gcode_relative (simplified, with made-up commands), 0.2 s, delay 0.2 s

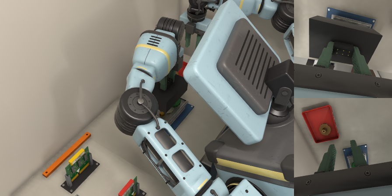R 585 -266 191, 0 0 -100, -99 -16 0, 32. L 516 -44 184, -1 -1 -100, 16 -99 1, 39. Base. Camera -37 641 964, 49 -52 -70, -72 -69 1

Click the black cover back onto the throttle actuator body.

T2 G91 G1 X0.5 Y-1.7 Z-1.7 A0.0 B0.0 C0.0 S0.0
